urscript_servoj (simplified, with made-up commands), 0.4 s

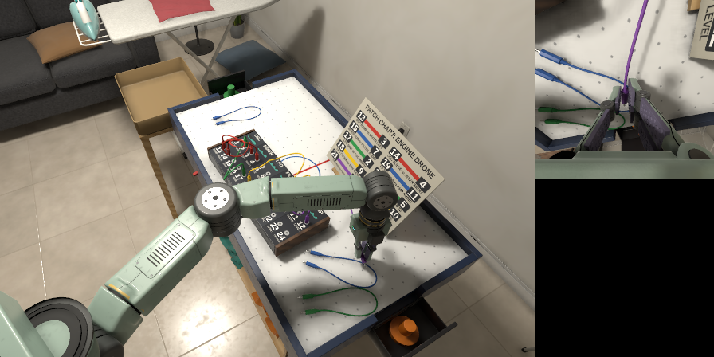R joints -11 90 87 59 85 90 -103, 840 -236 811, -6 -11 -99, 81 -58 2, 11. Torso joints 615. Base. Camera 348 -314 1660, 47 41 -78, 66 -75 0
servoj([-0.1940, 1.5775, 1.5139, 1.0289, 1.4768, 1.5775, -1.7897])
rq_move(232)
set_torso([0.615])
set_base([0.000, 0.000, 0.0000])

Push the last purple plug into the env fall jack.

servoj([-0.2656, 1.7500, 1.4428, 1.2510, 1.5516, 1.6082, -1.7763])
rq_move(240)
set_base([0.000, 0.000, 0.0001])
